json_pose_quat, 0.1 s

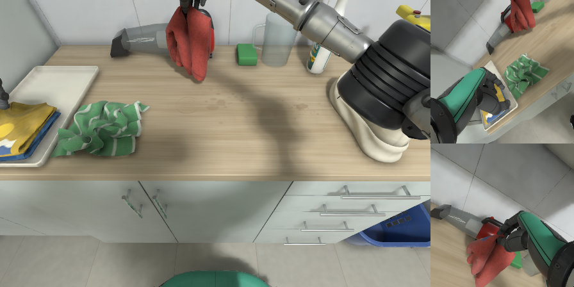R 713 76 1091, 37 16 -91, 93 -1 38, 0, tips 14 43 123, 21 57 126, 4 57 125, -13 51 121, -28 53 110. L 371 363 1060, -1 0 -100, -99 15 1, 17, tips 15 -24 124, 15 -69 125, 7 -43 74, -10 -40 66, -21 -39 60. Base. Head 0 46. Camera 131 0 1292, 60 0 -80, 0 -100 0
{"right": {"position": [0.713, 0.076, 1.091], "rotation": [0.080, 0.683, 0.700, 0.191], "gripper": 0.000, "thumb": [0.014, 0.043, 0.123], "index": [0.021, 0.057, 0.126], "middle": [0.004, 0.057, 0.125], "ring": [-0.013, 0.051, 0.121], "little": [-0.028, 0.053, 0.110]}, "left": {"position": [0.371, 0.363, 1.060], "rotation": [0.003, 0.653, -0.758, -0.002], "gripper": 0.017, "thumb": [0.015, -0.024, 0.124], "index": [0.015, -0.069, 0.125], "middle": [0.007, -0.043, 0.074], "ring": [-0.010, -0.040, 0.066], "little": [-0.021, -0.039, 0.060]}, "base": [0.000, 0.000, 0.000], "head": [0.001, 0.801]}

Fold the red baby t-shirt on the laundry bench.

{"right": {"thumb": [0.016, 0.050, 0.121], "index": [0.021, 0.049, 0.123], "middle": [0.004, 0.054, 0.124]}, "left": {"thumb": [0.015, -0.025, 0.124], "index": [0.014, -0.069, 0.125], "middle": [0.006, -0.043, 0.073]}}
